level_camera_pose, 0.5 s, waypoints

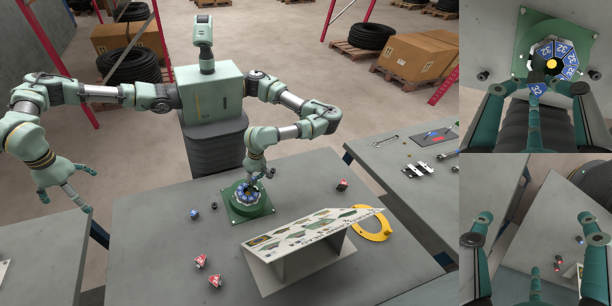R -480 549 347, 0 100 0, 95 0 30, 142, tips 0 -82 147, 71 41 147, -71 41 147. L 99 719 531, 1 100 2, -45 2 -89, 26, tips 0 25 147, 15 -11 147, -15 -12 147. Base. Camera 1702, 0 73 69, 100 0 0
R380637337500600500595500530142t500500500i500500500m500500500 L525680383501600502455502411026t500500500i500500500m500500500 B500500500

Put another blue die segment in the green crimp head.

L525683383501600503455503411011t500472486i497518495m503518495
